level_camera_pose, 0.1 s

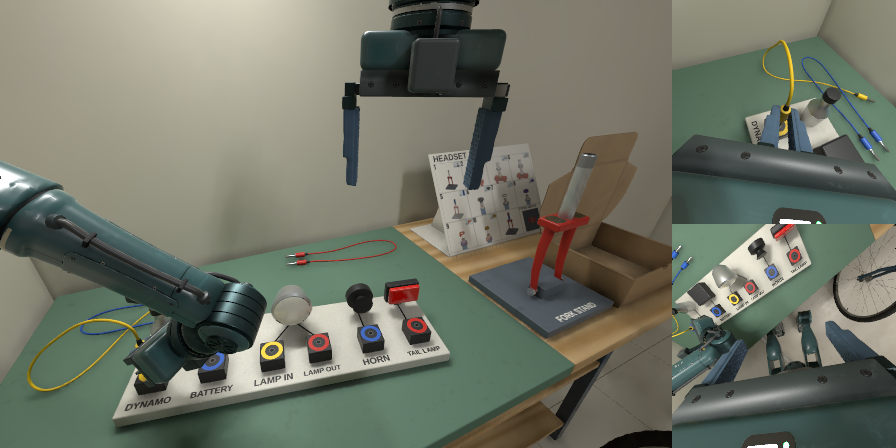R 77 86 288, 0 100 0, 99 0 -10, 110. L -281 357 301, -79 55 26, 31 0 95, 12. Base. Head 6 27. Camera 460, 0 45 89, 100 0 0
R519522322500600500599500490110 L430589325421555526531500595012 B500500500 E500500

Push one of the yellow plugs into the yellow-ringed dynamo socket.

L430591325421555526531500595000
